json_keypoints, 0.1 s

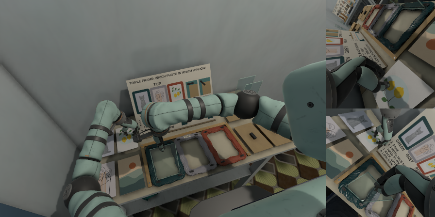R 379 156 140, -43 -6 -90, 90 -2 -43, 0, tips 13 35 104, 18 44 105, 4 44 105. L 552 276 57, 10 24 -97, -3 97 24, 21, tips 12 -22 104, 18 -56 106, 4 -57 105. Base. Camera 82 198 659, 69 -14 -71, -27 -96 -7
{"right": {"points": [431.2, 164.0, 247.9, 370.0, 156.6, 144.4, 388.1, 156.2, 135.7], "thumb": [12.8, 34.6, 103.9], "index": [18.4, 43.6, 105.2], "middle": [4.2, 44.4, 104.7]}, "left": {"points": [539.9, 247.1, 172.9, 551.2, 296.1, 62.0, 552.3, 256.2, 52.1], "thumb": [12.3, -22.5, 104.3], "index": [17.7, -55.9, 105.7], "middle": [3.6, -56.6, 104.9]}, "base": [0.0, 0.0, 0.000]}

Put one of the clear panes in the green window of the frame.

{"right": {"points": [426.0, 161.5, 249.3, 365.0, 154.5, 145.8, 383.0, 154.1, 137.1], "thumb": [13.8, 43.6, 100.9], "index": [17.4, 37.6, 103.2], "middle": [4.1, 41.4, 103.7]}, "left": {"points": [540.1, 245.5, 173.2, 551.4, 294.8, 62.4, 552.5, 254.4, 52.4], "thumb": [12.3, -22.5, 104.6], "index": [17.7, -56.1, 105.7], "middle": [3.6, -56.8, 105.0]}, "base": [0.1, 0.2, 0.000]}
